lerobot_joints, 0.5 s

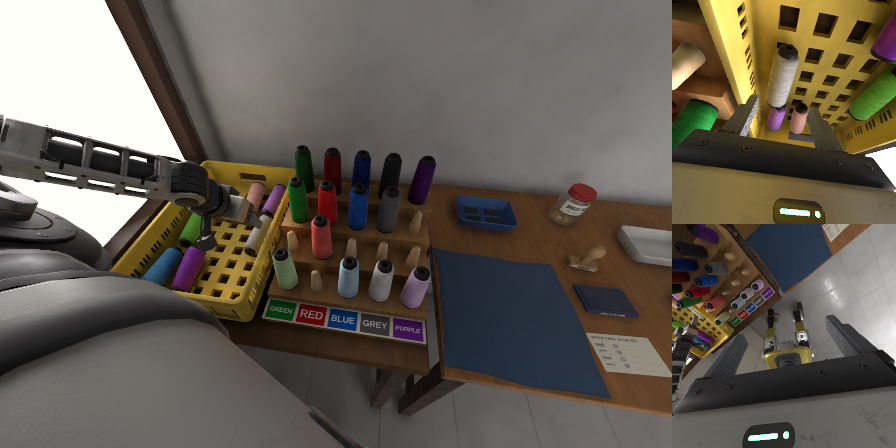R joints 151 14 -121 75 -32 99 -132, 396 -73 572, 0 0 -100, 0 -100 0, 110. L joints 36 98 -77 118 43 -37 -111, 336 472 119, 42 15 -90, -35 94 0, 69. Torso joints 474. Base. Head 34 48. Camera 105 44 586, 56 37 -74, 56 -83 0
{"right_j1.pos": 151.1, "right_j2.pos": 13.9, "right_j3.pos": -121.3, "right_j4.pos": 75.0, "right_j5.pos": -31.9, "right_j6.pos": 98.6, "right_j7.pos": -131.7, "right_grip.pos": 100, "left_j1.pos": 36.3, "left_j2.pos": 98.0, "left_j3.pos": -76.8, "left_j4.pos": 117.8, "left_j5.pos": 43.1, "left_j6.pos": -37.2, "left_j7.pos": -110.5, "left_grip.pos": 63, "t1.pos": 474.5, "forward.pos": 0.0, "left.pos": 0.0, "turn_left.pos": 0.0, "pan.pos": 34.0, "tilt.pos": 47.9}

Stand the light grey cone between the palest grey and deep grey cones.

{"right_j1.pos": 151.2, "right_j2.pos": 14.0, "right_j3.pos": -121.3, "right_j4.pos": 75.0, "right_j5.pos": -31.9, "right_j6.pos": 98.6, "right_j7.pos": -131.7, "right_grip.pos": 100, "left_j1.pos": 33.3, "left_j2.pos": 91.8, "left_j3.pos": -80.9, "left_j4.pos": 112.3, "left_j5.pos": 30.3, "left_j6.pos": -33.2, "left_j7.pos": -100.8, "left_grip.pos": 63, "t1.pos": 474.4, "forward.pos": 0.0, "left.pos": 0.0, "turn_left.pos": 0.0, "pan.pos": 33.9, "tilt.pos": 47.9}
